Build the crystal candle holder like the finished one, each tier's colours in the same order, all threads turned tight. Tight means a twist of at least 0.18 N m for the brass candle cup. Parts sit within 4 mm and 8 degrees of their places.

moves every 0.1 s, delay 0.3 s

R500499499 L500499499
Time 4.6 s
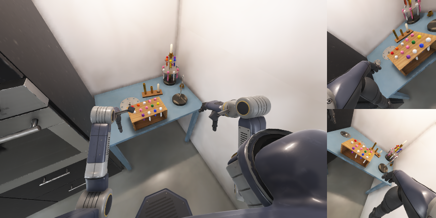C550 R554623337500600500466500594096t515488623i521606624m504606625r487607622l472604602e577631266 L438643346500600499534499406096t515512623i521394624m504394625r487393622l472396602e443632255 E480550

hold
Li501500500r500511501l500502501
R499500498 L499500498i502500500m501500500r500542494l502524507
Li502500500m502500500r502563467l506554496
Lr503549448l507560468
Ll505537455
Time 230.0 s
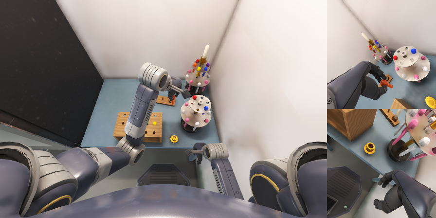C559 R548684280500591458500542591041t515519624i524575626m507574625r490540566l478539560e556619201 L515618339500600500445500416014t515468624i524439625m506439625r490457556l478458551e467626277 E500559

L525499499
L511503499
L503502499
hold
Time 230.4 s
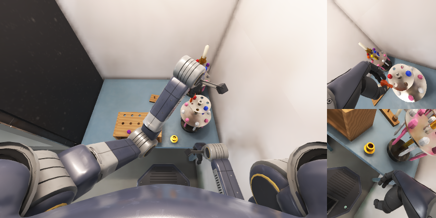C559 R548684280500591458500542591041t515519624i524575626m507574625r490540566l478539560e556619201 L536613338499600500451499413014t515468624i524439625m506439625r490457556l478458551e480617283 E500559

hold
hold
hold
hold
hold
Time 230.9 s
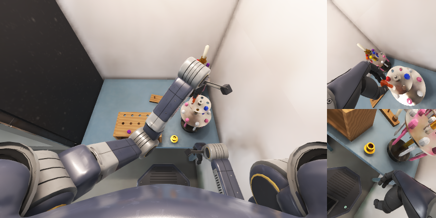C559 R548684280500591458500542591041t515519624i524575626m507574625r490540566l478539560e556619201 L538614339500600500451500413014t515468624i524439625m506439625r490457556l478458551e481617283 E500559

hold
hold
L498499498
hold
L498499499
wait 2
L498504499
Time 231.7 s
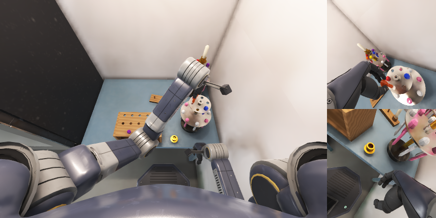C559 R548684280500591458500542591041t515519624i524575626m507574625r490540566l478539560e556619201 L538614338500600500451500413014t515468624i524439625m506439625r490457556l478458551e481617282 E500559

L498510498
L498515498
L499519499e495509489
L499526499
L499532498
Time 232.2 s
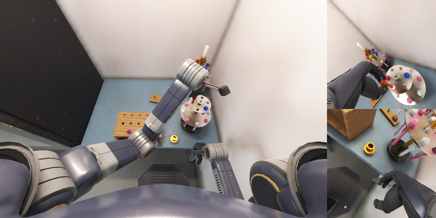C559 R548684280500591458500542591041t515519624i524575626m507574625r490540566l478539560e556619201 L538616338500600500451500413014t515468624i524439625m506439625r490457556l478458551e480618282 E500559

L499526499
L499516499
L499507499
hold
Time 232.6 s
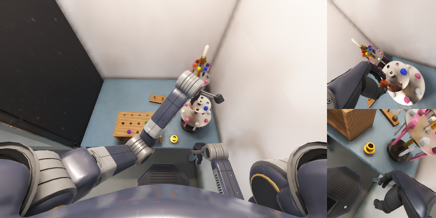C559 R548684280500591458500542591041t515519624i524575626m507574625r490540566l478539560e556619201 L538627338500600500451500413014t515468624i524439625m506439625r490457556l478458551e476623276 E500559

hold
Lt500491497i498505498m501504498
L499499499500501500500t500497499i499502499m500501499
Lt500501500i500499500m500499500
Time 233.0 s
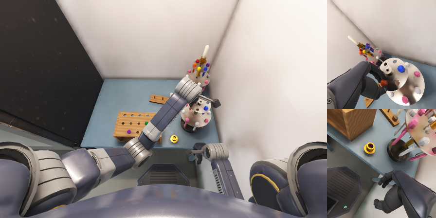C559 R548684280500591458500542591041t515519624i524575626m507574625r490540566l478539560e556619201 L538632338500600500451500413014t515468624i524439625m506439625r490457556l478458551e474624275 E500559

L499499499500502500500t500502500i501498500m499498500
Lt500503500i501497500m500497500
L499497499t500504500i500496500m500496500
L499490499i500496500m500496500r500502504l501502502
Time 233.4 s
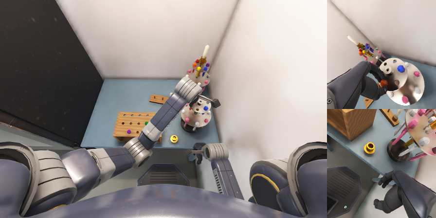C559 R548684280500591458500542591041t515519624i524575626m507574625r490540566l478539560e556619201 L537632338499600500450500414016t515469625i524438625m506438625r490457556l478458551e474624275 E500559

L498483499500501500500i499497500m500497500r500501504l501503503
L491483496r500502507l500502506
L481486493500501500500
L465496489500503500500r500500504l500500503
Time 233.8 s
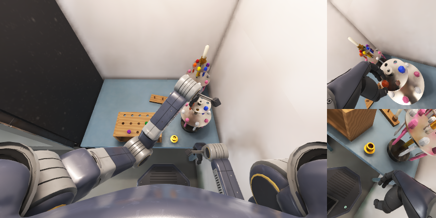C559 R548684280500591458500542591041t515519624i524575626m507574625r490540566l478539560e556619201 L537629338500600500448500414025t514473625i524434625m506433625r490459558l479460552e475624276 E500559

L451507485500504500500r500500502l501500502
L444514482500505500500r500500502
L443516482500506500500l500500502
L444519483500506500500l500500501
